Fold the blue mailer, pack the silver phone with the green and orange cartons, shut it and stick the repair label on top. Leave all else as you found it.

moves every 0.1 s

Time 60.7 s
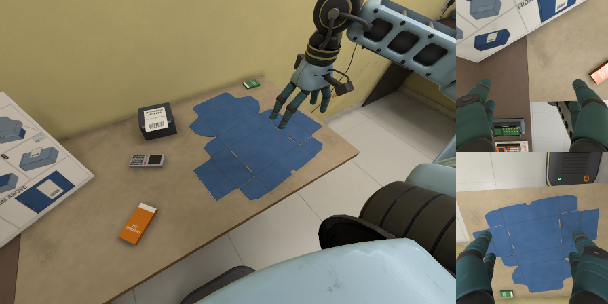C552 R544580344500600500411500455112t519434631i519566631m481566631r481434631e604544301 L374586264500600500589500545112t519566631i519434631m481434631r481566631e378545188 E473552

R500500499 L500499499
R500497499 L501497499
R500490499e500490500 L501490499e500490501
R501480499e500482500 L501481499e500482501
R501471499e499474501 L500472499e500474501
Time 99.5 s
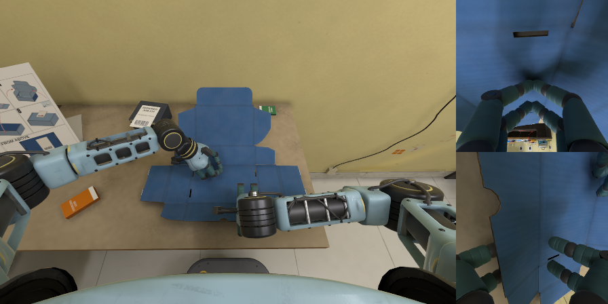C556 R512641295500593536501464593041t519472613i519528612m481528612r481471613e588594280 L488643327550587501501499600000t518507629i519497627m481495629r481505629e399579285 E500556

R499483518498500500500e500490509 Li500531478
R499486522495501500500r500501499e500489510
R499489526494501500500
R499492529t500501499 Lt501499502i500496505m500501502r500499502
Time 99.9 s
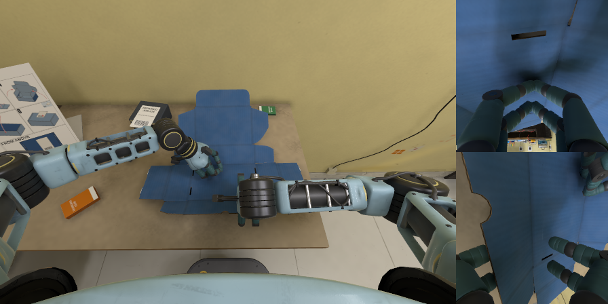C556 R512637300500594533501467594041t519471613i519528612m481528612r481471613e588591283 L487643328550587501501498600000t518507629i519498626m481495629r481505629e399579285 E500556

R499496531499500500500
R499500532504500500500
R499504532505500500500t500502498r500502498 Lt501495500i500496504
R498507532t500502499i500499500m500499500r500502499 Lt501489495i500505498m500516492r500484492
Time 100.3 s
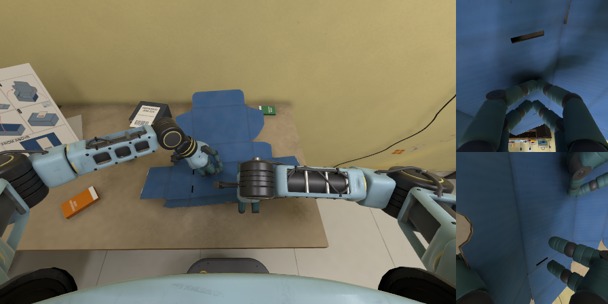C556 R512636309500594534500466594043t519470614i519528612m481528612r481471613e588589285 L487642329549587503501496600000t517511632i519501627m481493632r481507632e398579285 E500556

R497510530502502500500t500504498i500496498m500496498r500504498 Lt501478488i500518488m500530480r500470480
R497511526t500506497i500493497m500493497r500507498 Lt502469481i500527478m500539469r500462469
R497509521t500507497i500493497m500493497r500507498
R497507515i500496499m500496499r500505499 L501513491495500499500i500523480m500537470r500463470
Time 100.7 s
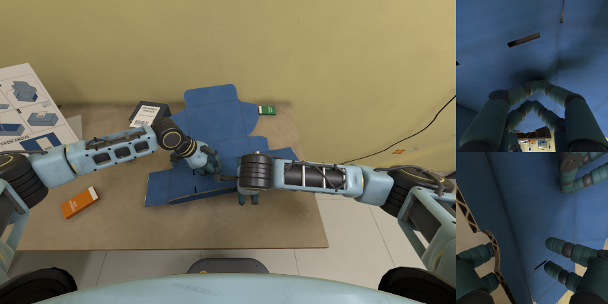C556 R513639315500594535499465594038t519469615i519523610m481523610r481476611e588589285 L487643330549587504501495600000t517513631i519505625m481495631r481505631e398579285 E500556

R496501508t500505498i500500501m500500501r500501500 L501513491i500522481
R495494499t500504498i500503502m500503502r500498501
R495488490r500497501
R496486481t500504498i500503501m500503501r500497501e499499501
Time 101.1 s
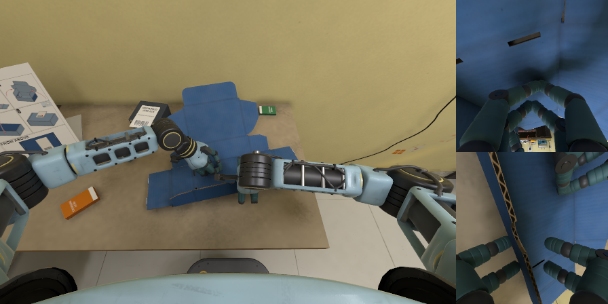C556 R512639314500594535500465594039t519469615i519523611m481524611r481476612e588589284 L487643329550587503501496600000t517513631i519505625m481495631r481505631e399579284 E500556

R498488474499502500500t500504497i500505501m500505501r500496501
R499491471496501500500m500504501 Lt502470483i500522481m500536470r500464470
R499497472495501500500t500503497 Lt502476487i500516487m500530478r500470478
R500500476r500499500 Lt501482492i500507494m500521486r500479486
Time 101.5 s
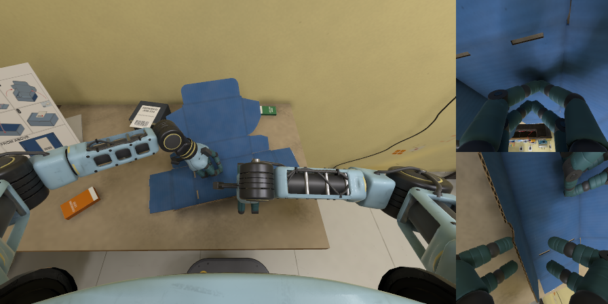C556 R512636306500594533501467594040t519472612i519528612m481527612r481472613e588589283 L487644328550587502501497600000t517512631i519504625m481495631r481505631e399579284 E500556

R502502478
R506500480 Lt501476486i500519483m500532473r500468473
R507499484499500500500 Lt502475485i500521481m500533471r500467471
R505499490t500499501 Li500520481m500532471r500468471
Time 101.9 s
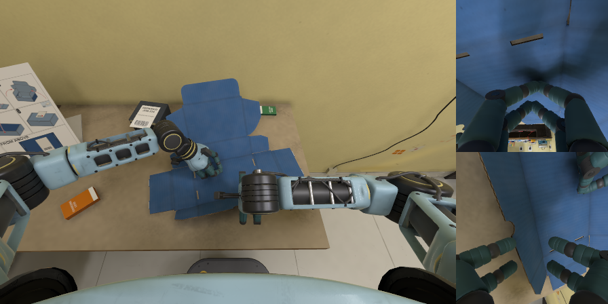C556 R513636299500595532501468595039t519473611i519528612m481528612r481472613e589591281 L487645327550587501501498600000t516510630i519503624m481495630r481505630e399579283 E500556

Lt502479488i500516486m500529476r500471476
Lt502485493i500509493m500521485r500479485
R500500499 Lt501492497i500501498m500512492r500488492
R500500499 Lt501493497i500501498m500512492r500489492
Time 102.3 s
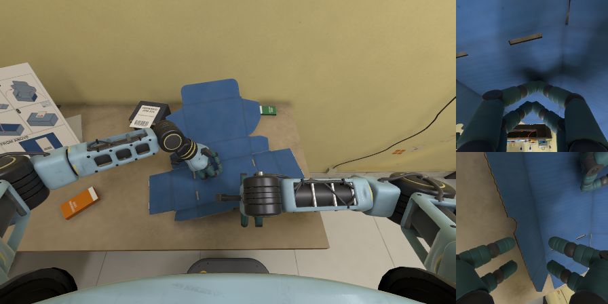C556 R514636298500595531501469595040t519472612i519528612m481528612r481472613e590591281 L487645327550587501501498600000t517510629i519501623m481495629r481505629e399579283 E500556

Lt501485491i500513489m500523481r500477481
Lt502481488i500519483m500529475r500471475
Li500518484m500528476
Li500517486r500472477
hold
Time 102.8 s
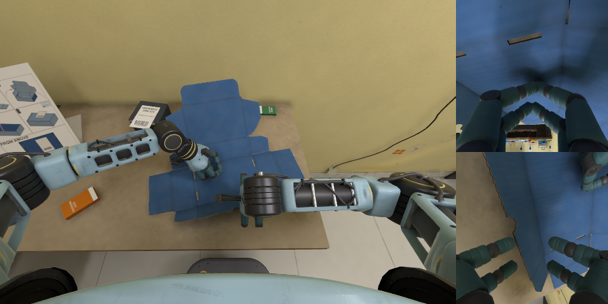C556 R514636298500595531501469595040t519472612i519528612m481528612r481472613e590591281 L487645327550587501501499600000t517509627i519501621m481495627r481505627e399580283 E500556

Lt501482490
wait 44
R501503497505494501500t500503498i500497498m500498498r500502498
R501507494510487501500m500498497r500502497
R502509492515481502500t500503498i500497498
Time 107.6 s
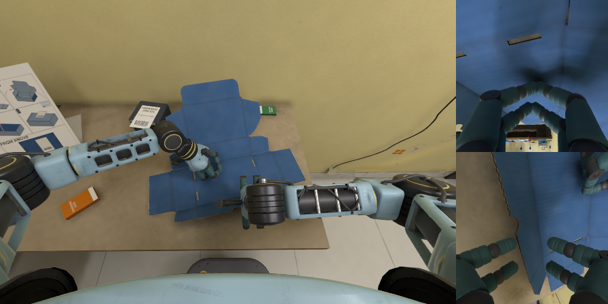C556 R514637297497593537494463593035t519475610i519526611m481526611r481474611e591590280 L487645327550587501501499600000t517509627i519501621m481495627r481505627e399580283 E500556

R502510492516481502500t500503499i500497498m500497498r500503498e519493491
R502510496515486502500t500503499i500497499m500496499r500504499
R500509501513492502500t500504499i500497499m500496499r500504499
R499509504511497502500t500505500i500494500m500495500r500505500
